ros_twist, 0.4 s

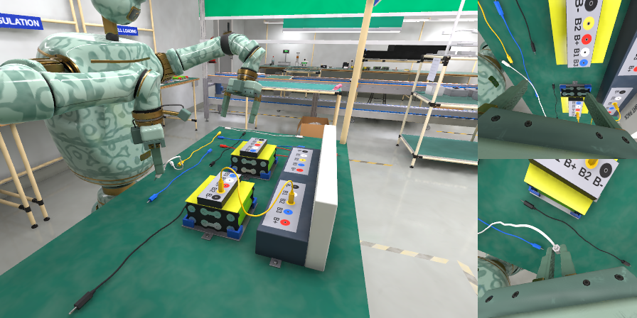R 372 -210 142, 5 3 -100, 65 -76 1, 13. L 475 104 211, -12 -34 -93, 95 -32 -1, 110. Base. Camera 752 -695 431, -29 86 -41, 95 32 1

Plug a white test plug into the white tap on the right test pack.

right_twist: {linear: {x: 0.119, y: 0.063, z: 0.039}, angular: {x: 0.42, y: -0.54, z: -0.17}}
right_gripper: {position: 0.000}
left_twist: {linear: {x: 0.000, y: 0.000, z: 0.000}, angular: {x: 0.00, y: 0.00, z: 0.00}}
left_gripper: {position: 0.110}
cmd_vel: {linear: {x: 0.000, y: 0.000}, angular: {z: 0.000}}
